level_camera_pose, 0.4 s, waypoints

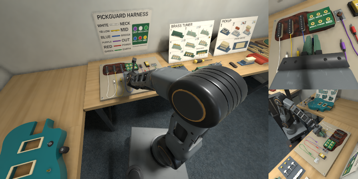R -33 443 494, -18 44 88, 98 6 17, 8. Base. Camera 493, 0 79 61, 100 0 0
R492611373482544588598506517008 B500500500

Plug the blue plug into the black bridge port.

R492602378496544590584550479000
